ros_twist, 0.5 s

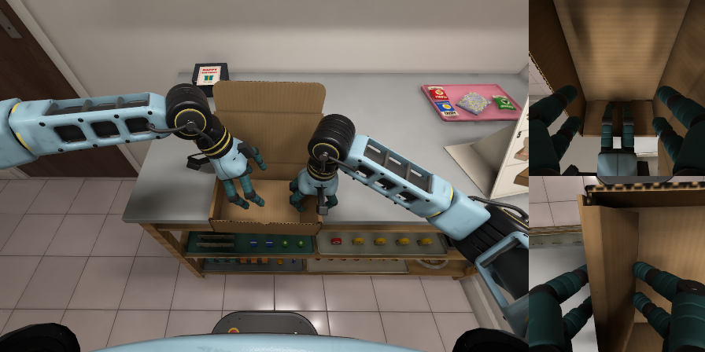R 408 -111 832, 1 0 -100, 4 100 0, 30, tips 19 -23 131, 19 23 131, -19 23 131, -19 -22 131. L 410 28 906, -1 -42 -91, 100 -4 0, 78, tips 19 48 131, 19 -47 131, -19 -47 131, -19 47 131. Base. Head 1 55. Camera 126 1 1341, 58 1 -82, 1 -100 0

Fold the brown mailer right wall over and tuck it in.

right_twist: {linear: {x: 0.000, y: -0.003, z: 0.000}, angular: {x: 0.03, y: 0.00, z: 0.00}}
right_gripper: {position: 0.003}
right_thumb: {thumb_x: 0.000, thumb_y: 0.028, thumb_z: -0.010}
right_index: {index_x: 0.000, index_y: -0.041, index_z: -0.015}
right_middle: {middle_x: 0.000, middle_y: -0.043, middle_z: -0.017}
right_ring: {ring_x: 0.000, ring_y: 0.043, ring_z: -0.017}
left_twist: {linear: {x: -0.007, y: -0.171, z: -0.027}, angular: {x: -0.52, y: 0.03, z: 0.00}}
left_gripper: {position: 0.079}
left_thumb: {thumb_x: 0.000, thumb_y: 0.000, thumb_z: 0.000}
left_index: {index_x: 0.000, index_y: 0.000, index_z: 0.000}
left_middle: {middle_x: 0.000, middle_y: 0.000, middle_z: 0.000}
left_ring: {ring_x: 0.000, ring_y: 0.000, ring_z: 0.000}
cmd_vel: {linear: {x: 0.000, y: 0.000}, angular: {z: 0.000}}
head: {pan: 0.00, tilt: 0.00}
